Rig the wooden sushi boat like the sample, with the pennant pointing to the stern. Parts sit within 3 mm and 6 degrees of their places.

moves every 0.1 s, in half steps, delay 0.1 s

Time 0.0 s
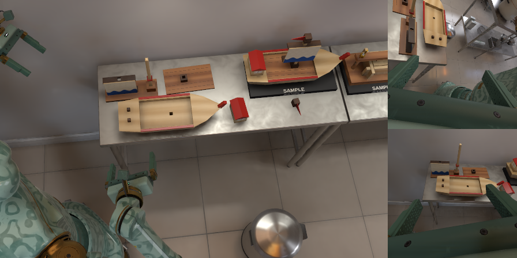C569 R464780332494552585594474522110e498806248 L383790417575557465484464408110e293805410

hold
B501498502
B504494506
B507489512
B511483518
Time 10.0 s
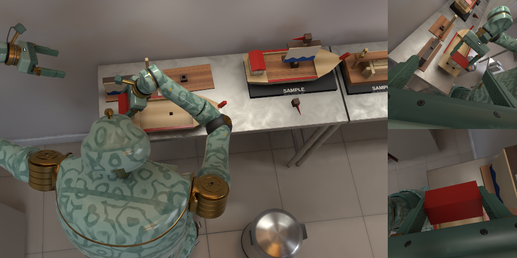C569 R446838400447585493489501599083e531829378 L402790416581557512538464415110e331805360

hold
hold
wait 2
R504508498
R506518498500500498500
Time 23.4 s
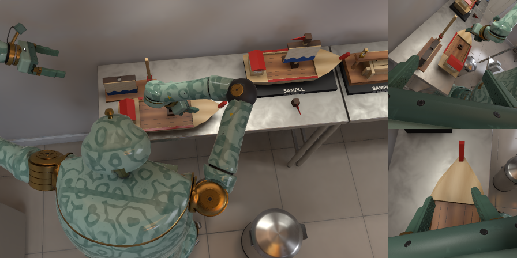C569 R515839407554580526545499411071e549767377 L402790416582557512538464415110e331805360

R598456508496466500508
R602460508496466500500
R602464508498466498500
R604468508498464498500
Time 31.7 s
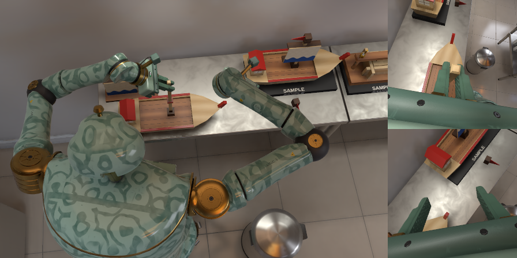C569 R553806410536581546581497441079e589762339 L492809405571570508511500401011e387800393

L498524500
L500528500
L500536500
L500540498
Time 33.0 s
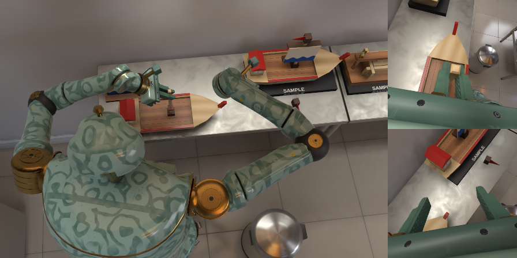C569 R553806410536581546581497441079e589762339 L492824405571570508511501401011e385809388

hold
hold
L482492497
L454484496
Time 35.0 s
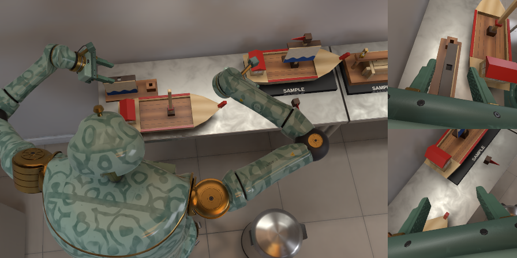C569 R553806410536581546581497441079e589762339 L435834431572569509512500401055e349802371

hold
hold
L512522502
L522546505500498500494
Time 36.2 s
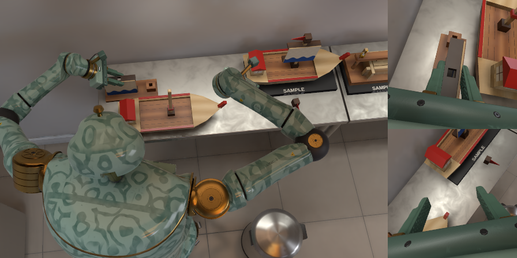C569 R553806410536581546581497441079e589762339 L442849433571570509512500401026e355809373

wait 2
L500492500
L500478500
L500460498
L500446496
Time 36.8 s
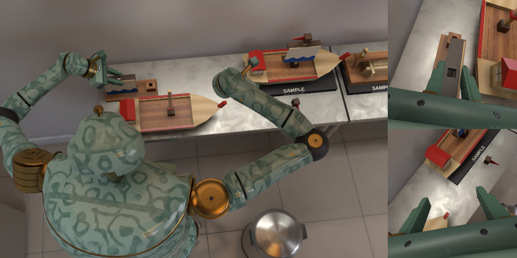C569 R553806410536581546581497441079e589762339 L442845433571570509513500401026e355808373

L504426496
L510412492e497474516
L523402487
L533400481
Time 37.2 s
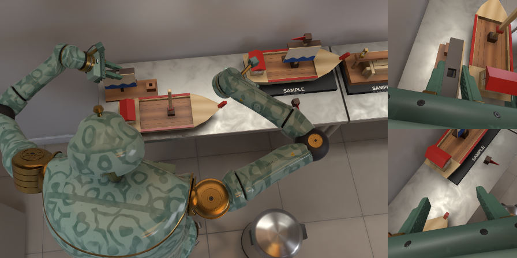C569 R553806410536581546581497441079e589762339 L444828431571570509513500401026e354802376

L543400474
L551406468
L559412464500502500500
L565418465
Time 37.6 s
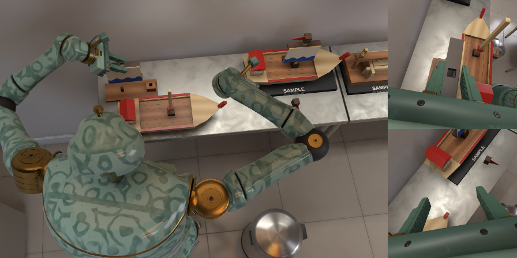C569 R553806410536581546581497441079e589762339 L453809426571570509513500401026e359795384

L570426461
L574428457
L578434455
L582442455500502498500
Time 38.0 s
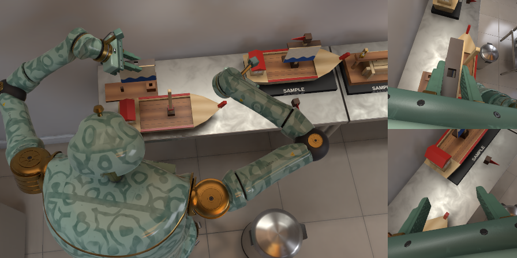C569 R553806410536581546581497441079e588762339 L468794417571570509512500401026e371788392

L588452451
L586464451e581478527
L572490459e565496517
L551514470e546510506
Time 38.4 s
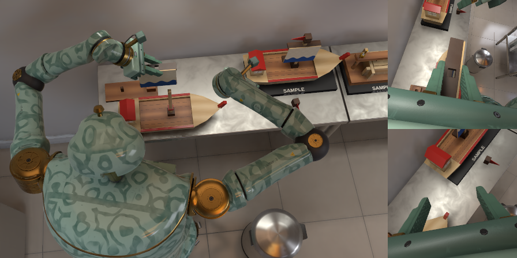C569 R553806410536581546581497441079e589762339 L487785407571570508511500401026e387783398

L527516485
hold
hold
hold
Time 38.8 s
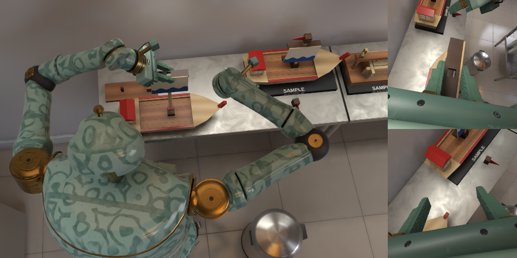C569 R553806410536581546581497441079e589762339 L492787405572569508511500401026e389785398

L498504500
L496510500502500500500
L496514500
L498518500
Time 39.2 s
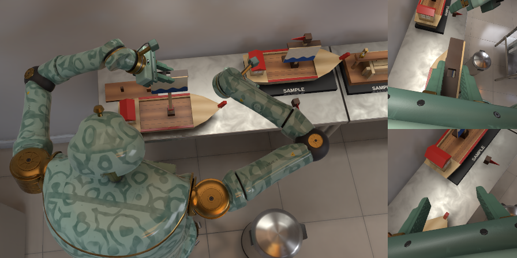C569 R553806410536581546581497441079e589762339 L492789405572569509511501401026e389786397

L500522500
L500526498
L500540498
L500556500
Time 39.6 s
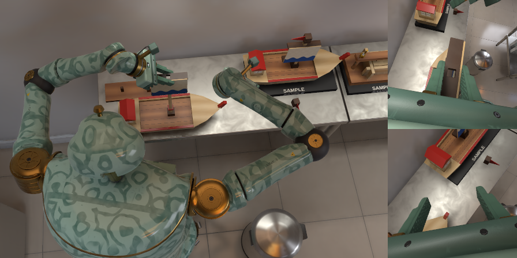C569 R553806410536581546581497441079e589762339 L492794405572569509511501401026e387790396

L498570500
L498576500
L500564500
L500550498
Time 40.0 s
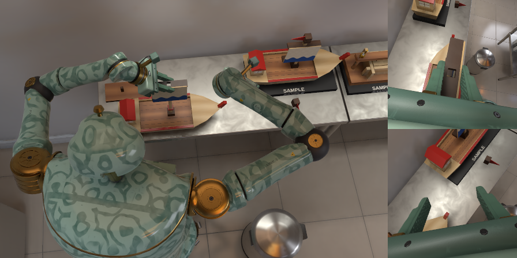C569 R553806410536581546581497441079e589762339 L491809405572569509511501401026e385799393

L500544500
L500544498
L500546500
L498546500
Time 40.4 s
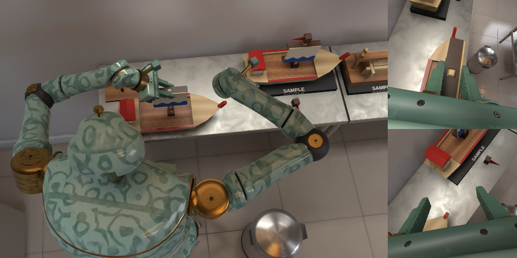C569 R553806410536581546581497441079e589762339 L492819405571569509511501401026e384804390

L498538498
L500526498
L500514500
hold
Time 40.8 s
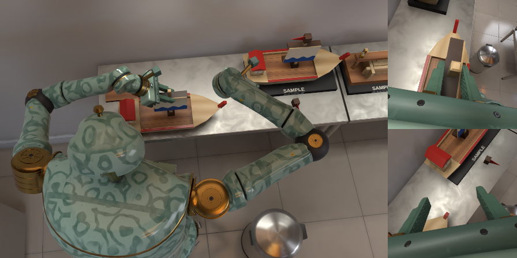C569 R553806410536581546581497441079e589762339 L492827405571569509511501401026e383807388

hold
hold
R519510487500490500500 L500502500500500500521
R539524476498480502496 L496498500500500500522
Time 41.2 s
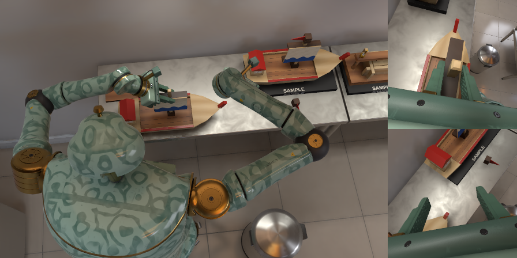C569 R556807408533582547584497446079e590763336 L491827405572569508511501401048e383808388

R565540481498472502500 L480474499500494500500
R580550495498470502490 L456450504500488502513
R586556505498468502500 L429446519500482502500e448476496
R586558511496468500494 L415450533500480500513
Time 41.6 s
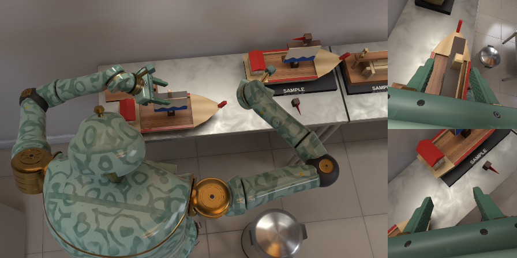C569 R570817407522583552593498463069e596769318 L483819407570570514519501402061e376804388

R584558511496468500500 L408466542498480500500
R586560511498468502493 L406480552498480502506
R586562513498468502500 L406498558500480502500
R584562513498468502496 L414512559500480500500
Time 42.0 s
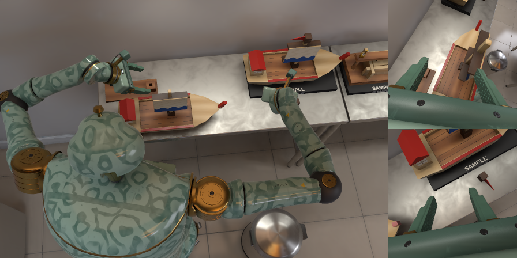C569 R588830410509584554599499486056e597772311 L463815418567570524533501406080e361800383

R579562515498468502500 L434524549500482500500
R579566515498468502500 L455532536500486502500
R576572513496470502500 L477522519500492502500
R568574513496470502500
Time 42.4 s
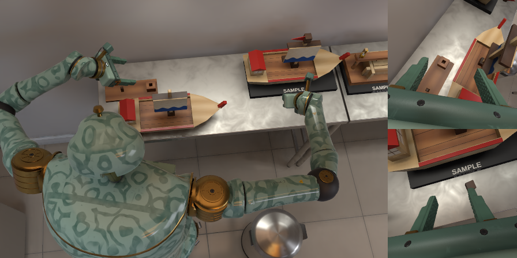C569 R605844413495585553600500509052e596776316 L452820426564570531543500410080e355801378

R550568510498472502500
R530558505500478502500
R512534502
hold
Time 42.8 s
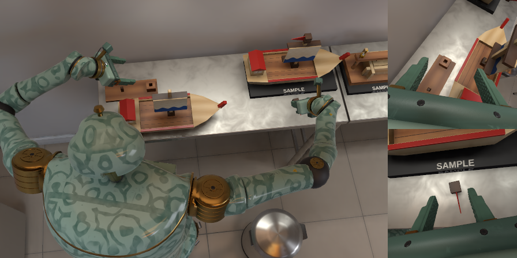C569 R613855415486585551597501524052e593783325 L452820426564571531543500410080e355801378

R498500500500500500500
hold
hold
R499522514
R499542524500500500493
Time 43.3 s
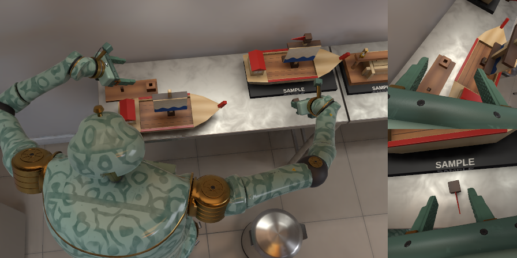C569 R613857416486585551597502524052e592785327 L452820426564571531543501410080e355800378

R495548528
R495544522500500500489
R495536516
R496530512500502498495
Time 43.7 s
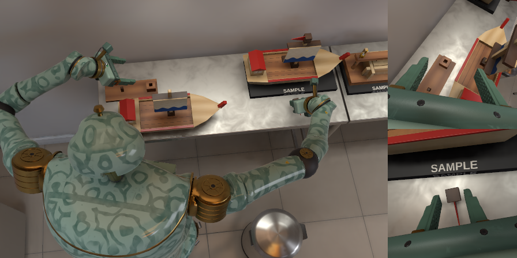C569 R613866421486585551597502524039e587792336 L452820426564571531543500410080e355801378

R498518508
R500508504500500500466
hold
hold
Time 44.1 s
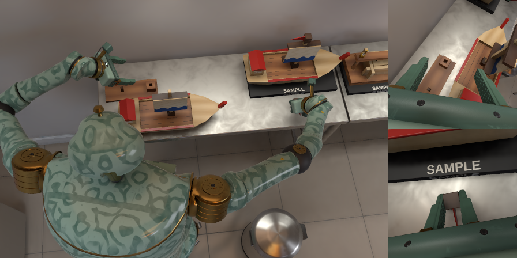C569 R612869423486585551597502524023e585794338 L452820426564571531543501410080e355801378

R500504500
hold
hold
hold
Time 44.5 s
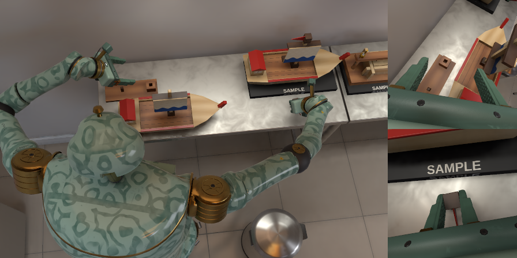C569 R612869423486585551597501524023e585794338 L452820426564570531543500410080e355801378

R500494500
R496480500500502500500
R482454499500512498500e531450467
R460436496500524498500
R438430492500532500500
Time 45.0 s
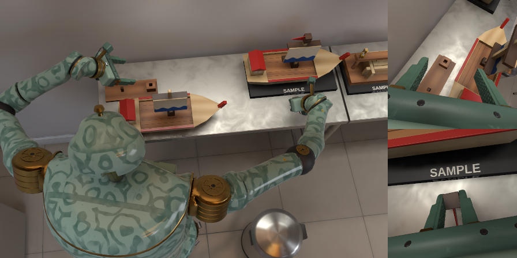C569 R610863423490585552598501518023e590785332 L452820426564571531543500410080e355800378

R422430493500534502500 L498500498
R414432493502536502500
R412436492502538502500
R412438492500538500500
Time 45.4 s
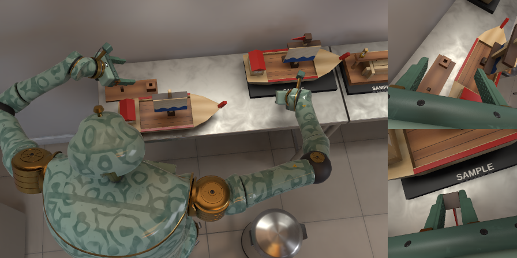C569 R593849421503585553600501492023e594774325 L452820426564571531543500410080e355800378

R412438492500538500500
R410442492500538500500
R408442490500538500500
R408444490500538500500
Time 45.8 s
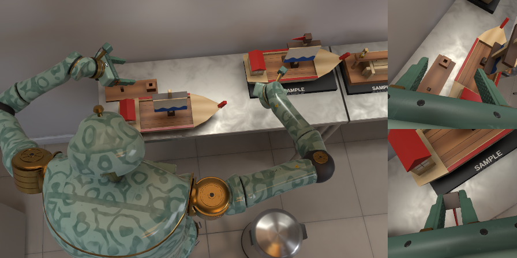C569 R575837418517585550594501466023e593770329 L452820426564571531543500410080e355800378

R406446488500540502500e471468565
R406448488498538502500
R406448488498538500500
R402450488498538500500
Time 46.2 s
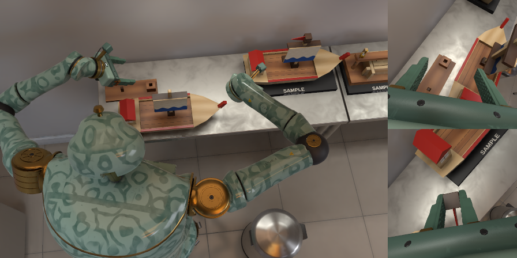C569 R555825416530585543581501442023e586763343 L452820426564571531543501410080e355800378

R402452486498538500500
R402452486498538502500
R401452484498538502500
R401454484498538500500
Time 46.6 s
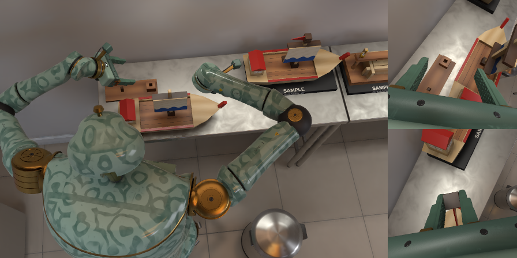C569 R535815413540585533562501422023e571755360 L452820426564571531543501410080e355800378

R401456484498538500500
R401460484500536502500e398460550
R401460484500536502500e394458540
R399462484500536500500e393464532
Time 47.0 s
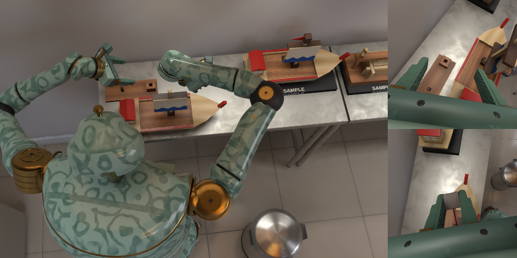C569 R511805410549586518535500406023e549746371 L452820426564571531543501410080e355800378

R401470484500536500500e395478526
R412488486500532502500
R430504487500526502500
R462508492500514500500
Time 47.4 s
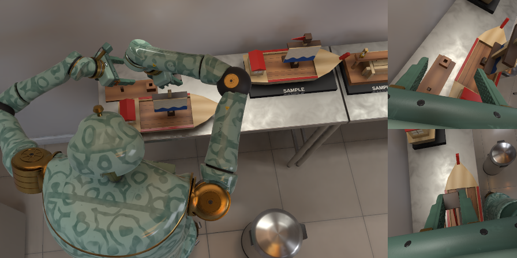C569 R494801407551586507514500401023e529745376 L452820426564571531543500410080e355800378

hold
hold
hold
hold
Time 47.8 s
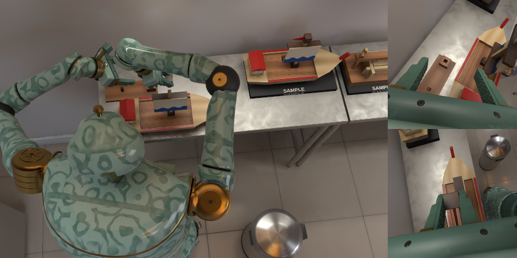C569 R491802407552585505510500400023e527745376 L452820426564571531543500410080e355800378

hold
R501500486
R501502474
R501514480498500500500
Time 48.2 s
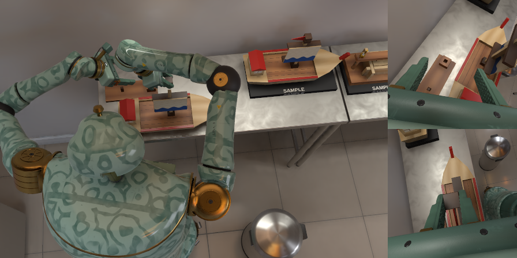C569 R491802404552585505510500400023e528745376 L452820426564571531543500410080e354801378

R498526492
R498532498
R498532498
R500528498
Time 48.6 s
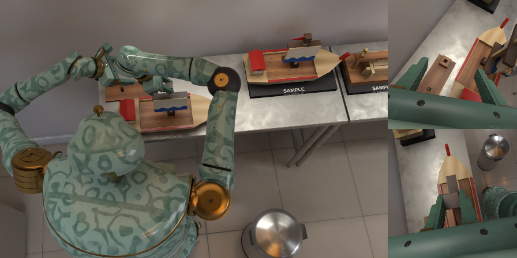C569 R490808404552585504510499400023e528749378 L452820426564571531543500410080e354801378

R500526498
R500526500
R500526500
R500516500
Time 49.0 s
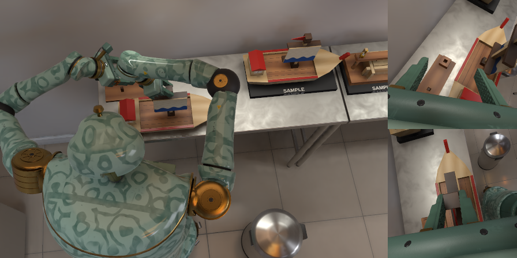C569 R490814404552585504510499400023e528753379 L452820426564571531543500410080e354800378

R500506500
hold
hold
R504502500
R504500500
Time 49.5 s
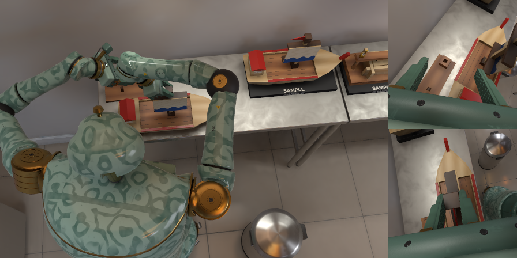C569 R490814404552585504510499400023e528753379 L452820426564570531543500410080e354801378

R504500500
hold
hold
hold
R500500500500500500521
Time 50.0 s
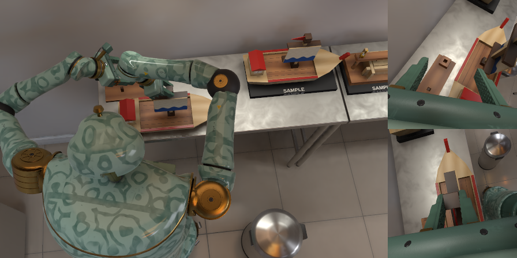C569 R491814404552585504510499400023e529753379 L452820426564571531543500410080e355801378

hold
hold
hold
R486492497500500500504
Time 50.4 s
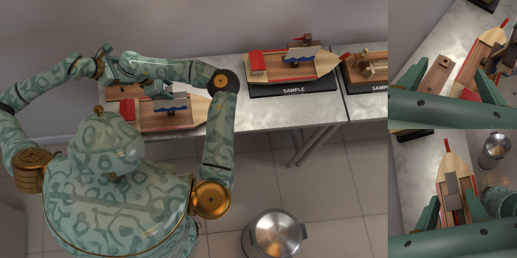C569 R491814404552585504510499400044e528753379 L452820426564571531543500410080e354800378

R462482494
R440466494502500500519
R428450491
R432436491500500500513
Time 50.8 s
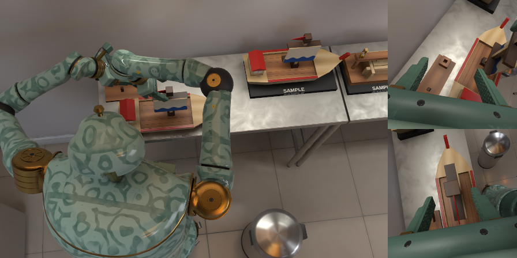C569 R482809403552585504510499400067e518749378 L452820426564571531543500410080e355800378

R442426494
R458432494
R476452497
R490472498
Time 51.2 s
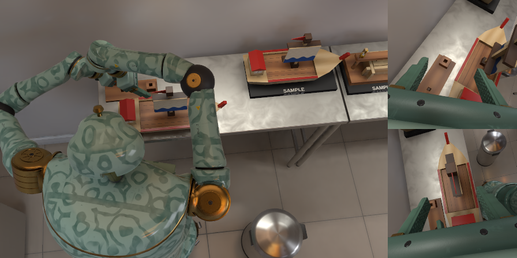C569 R470795402552585504510499400080e508740374 L452820426564570531543500410080e355800378

hold
hold
hold
hold
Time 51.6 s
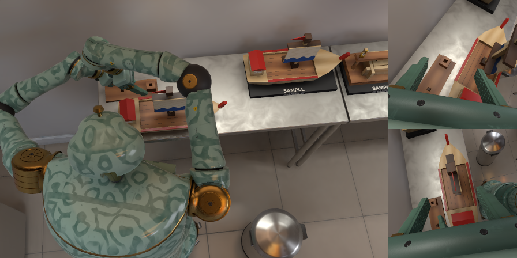C569 R470793402552585504510499400080e508739374 L452820426564571531543500410080e355801378

hold
hold
hold
hold
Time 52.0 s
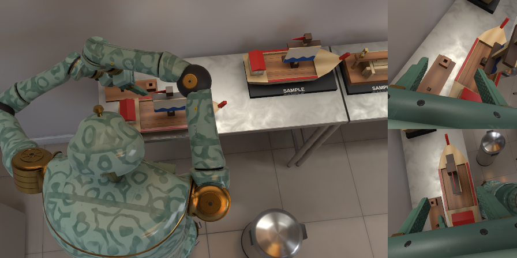C569 R470793402552585504510499400080e508739374 L452820426564571531543500410080e354800378

hold
hold
hold
hold
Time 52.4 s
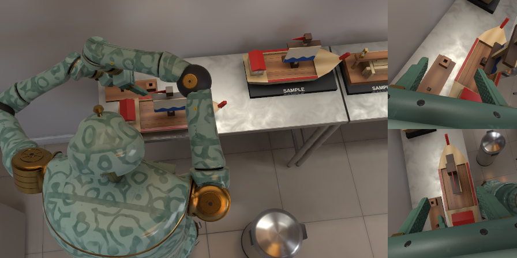C569 R470793402552585504510499400080e508739374 L452820426564571531543500410080e354800378

done
